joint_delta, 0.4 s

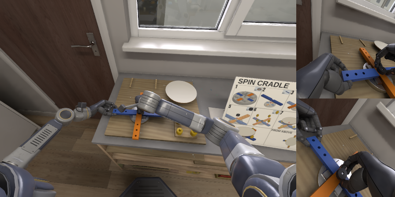R joints 12 52 -74 97 21 -85 53, 480 42 67, 1 -1 -100, 96 28 0, 18, tips 11 29 124, 24 66 126, 6 60 123, -10 43 56, -22 42 51. L joints 83 55 -102 92 107 -36 1, 485 189 49, -2 -80 -60, -100 2 0, 13, tips 15 -28 124, 16 -67 125, 6 -45 63, -10 -43 56, -22 -42 51. Torso joints 607. Base. Head 0 50. Camera 111 0 604, 65 0 -76, 0 -100 0

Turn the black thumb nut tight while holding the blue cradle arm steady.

R528508487504548551428505t500497500i500503500m500503500r500500500l501499501 L500498498501499502501487t503481494i503520494m500500500r500500500l501501500 B500500500
